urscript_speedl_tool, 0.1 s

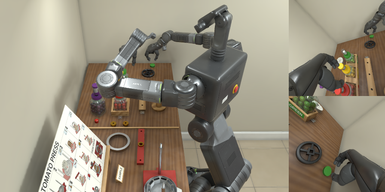R 59 1128 1815, 2 99 16, -99 0 12, 26, tips 15 26 124, 23 67 125, 7 67 125, -10 40 65, -21 39 59. L -76 877 1389, -2 100 0, 56 1 -83, 45, tips 16 -17 125, 23 -76 125, 6 -76 125, -10 -40 66, -21 -39 59. Base. Camera 1191, 0 63 78, 100 0 0

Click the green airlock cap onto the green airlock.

speedl(in_tool([0.006, -0.004, 0.058, 0.00, 0.00, 0.00]), a=5) # right
rq_move(152) # right
set_thumb([0.000, -0.045, 0.000]) # right
set_index([0.000, 0.050, 0.000]) # right
set_middle([0.000, 0.050, 0.000]) # right
set_ring([0.000, 0.000, 0.000]) # right
set_little([0.000, 0.000, 0.000]) # right
speedl(in_tool([0.000, 0.000, 0.000, 0.00, 0.00, 0.00]), a=5) # left
rq_move(136) # left
set_thumb([0.000, 0.000, 0.000]) # left
set_index([0.000, 0.000, 0.000]) # left
set_middle([0.000, 0.000, 0.000]) # left
set_ring([0.000, 0.000, 0.000]) # left
set_little([0.000, 0.000, 0.000]) # left
set_base([0.000, 0.000, 0.00])
